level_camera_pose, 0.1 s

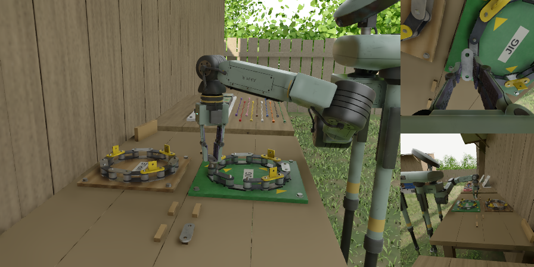R 32 314 985, 0 100 -1, 97 1 24, 23. Base. Camera 412, 0 25 97, 100 0 0
R508579496500600499597501524023 B500500500

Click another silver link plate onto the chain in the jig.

R511581503500600500596500528013
